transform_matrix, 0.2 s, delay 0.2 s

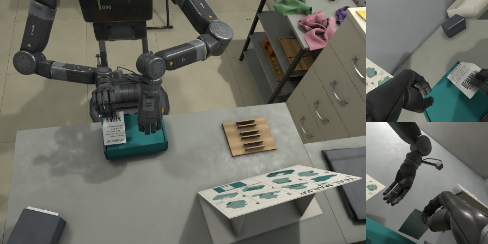R 521 -49 942, 97 9 -24, 25 -1 97, 0, tips 15 43 123, 21 54 125, 4 56 125, -13 49 121, -27 53 109. L 580 59 946, -7 1 -100, -98 17 7, 10, tips 15 -34 125, 21 -60 125, 4 -59 125, -12 -60 122, -27 -62 109. Base. Camera 1074 31 1800, -49 16 -86, 16 98 9
right matrix: -0.088 0.245 0.965 0.521 0.996 -0.010 0.093 -0.049 0.032 0.969 -0.244 0.942; gripper: 0.000; thumb: 0.015 0.043 0.123; index: 0.021 0.054 0.125; middle: 0.004 0.056 0.125; ring: -0.013 0.049 0.121; little: -0.027 0.053 0.109
left matrix: -0.172 -0.983 -0.068 0.580 -0.985 0.172 0.007 0.059 0.005 0.068 -0.998 0.946; gripper: 0.010; thumb: 0.015 -0.034 0.125; index: 0.021 -0.060 0.125; middle: 0.004 -0.059 0.125; ring: -0.012 -0.060 0.122; little: -0.027 -0.062 0.109
base: 0.000 0.000 0.000

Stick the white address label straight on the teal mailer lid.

right matrix: -0.156 0.212 0.965 0.510 0.987 0.002 0.159 -0.005 0.031 0.977 -0.210 0.944; thumb: 0.016 0.052 0.120; index: 0.020 0.046 0.122; middle: 0.004 0.053 0.124; little: -0.027 0.052 0.109
left matrix: -0.172 -0.983 -0.068 0.580 -0.985 0.172 0.007 0.060 0.005 0.069 -0.998 0.946; thumb: 0.015 -0.035 0.124
